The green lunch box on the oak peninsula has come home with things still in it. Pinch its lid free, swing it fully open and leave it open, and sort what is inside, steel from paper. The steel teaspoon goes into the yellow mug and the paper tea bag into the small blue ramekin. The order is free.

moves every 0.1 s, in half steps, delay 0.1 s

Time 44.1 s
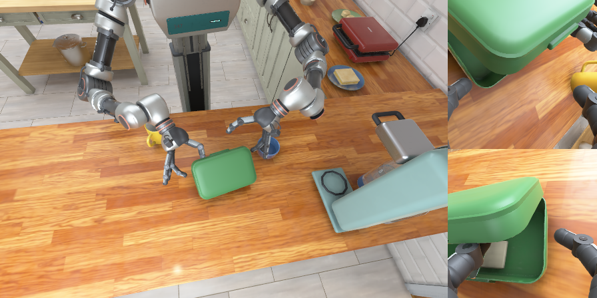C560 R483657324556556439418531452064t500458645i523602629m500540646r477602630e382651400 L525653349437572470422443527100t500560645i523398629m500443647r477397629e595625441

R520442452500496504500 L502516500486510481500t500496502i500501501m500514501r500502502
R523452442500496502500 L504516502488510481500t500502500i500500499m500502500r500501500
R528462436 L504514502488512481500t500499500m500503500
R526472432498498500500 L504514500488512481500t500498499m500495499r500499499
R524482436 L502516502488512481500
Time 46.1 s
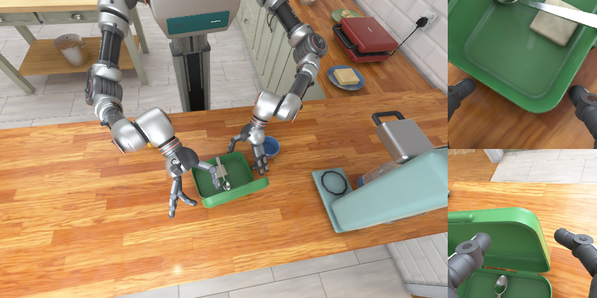C560 R494644297557557441419529449064t500458645i523602629m500540646r477602630e401638384 L527678343471583452426512566094t500557645i523398630m500445646r477399630e592625439

hold
R491500511517510483500t500504500m500496500r500501499e499516510 L498500496
R484500523537520465500t500510500m500490500e496530520 L497500494
R482500527546524456500t500512500m500488500 L495500492
R480500528552526454500t500512500m500488500 L495500490
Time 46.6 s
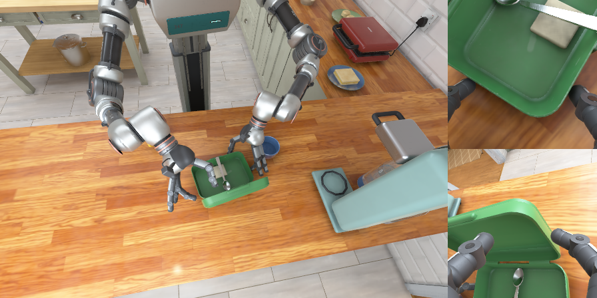C560 R491644301563557446423556469049t500465645i523602629m500532646r477601630e400643387 L526678342471583452426512566094t500557645i523398630m500445646r477399630e591625438

R483500531560528453500t500512500m500488500 L495500490
R487500531566530451500t500513499m500488500 L495500490
R489500531572532452500t500504499m500496499r500501499 L495500488
R489502529578532454500t500511497i500496503m500485495r500499501e519524518 L495500486500504500500
R491504529584532459500t500504500i500501500m500497500r500502498e525518514 L495500484500506500500m500499501
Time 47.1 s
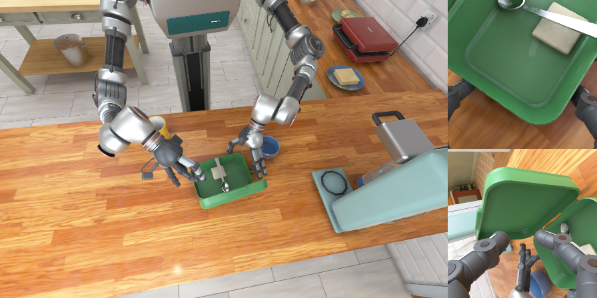C560 R487644311575555463458583538022t500478644i523602630m500518645r477601631e402651393 L525678339470583452426512566094t500557645i523398630m500445646r477399630e588625436

R495504530590532461500t500506498i500499501m500493498r500501499e525514508 L494500481500506500500
R500506528595534466500t500512496i500497503m500484494r500498501e526510504 L492500479500508500500
R502508526597534472500t500500501i500501500m500500501r500502498e528504500 L492500477500508500500m500501500
R506512525598532478500t500505499i500498502m500494499r500501499e528500498 L492500477500508500500
R508516521602532485500t500495503i500502498m500511505r500507494e531496495 L494500479500508500500
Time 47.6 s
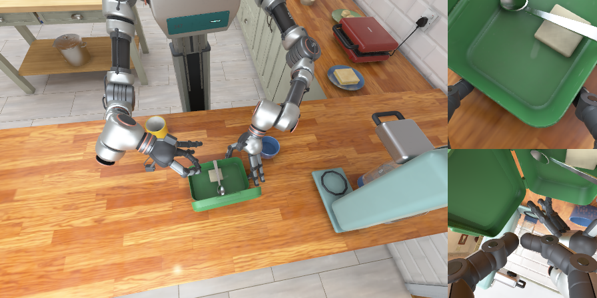C560 R487645318583553484498532595003t500486643i523601630m500507643r477598633e408653394 L523678334467583454431512571095t500557645i523398630m500444647r477399630e584624433

R510518519601532491500t500496502r500504496 L496500482498506500500
R513522517601532497500i500504497 L497500484498504500500
R513526515598530502500 L497500490500504500500
R515530513594528506500r500501499e533486489 L498496496
R515532511589528512500i500501499e533486489 L507480507
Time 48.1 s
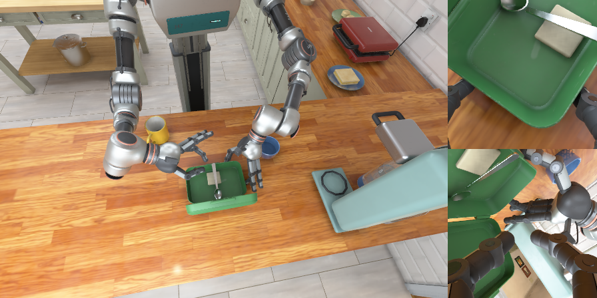C560 R490651324585551510527441576016t500483645i523602630m500516647r477602630e415651392 L521677330465583456435512575095t500557645i523398630m500444647r477399630e579624430

R517534509587526517500 L516460519
R515536507581524521500 L529446535
R516538505573522520500 L538438547
R514538503564518522500 L546436554
R512534503554516521500 L548442554
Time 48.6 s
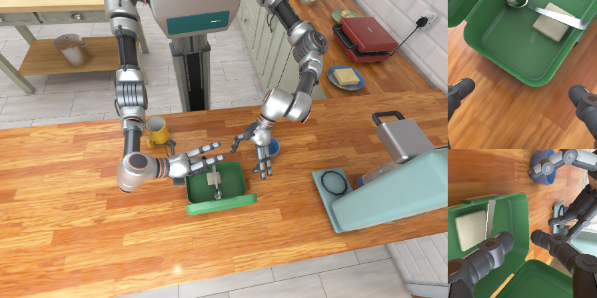C560 R495662326581549532552414501016t500482645i523603629m500516647r477602629e424643387 L530662340465582455434513574095t500557645i523398630m500444647r477399630e594618437

R506520503531510513500 L540456544
R502506500510504505500 L528468530
L515484517
hold
hold
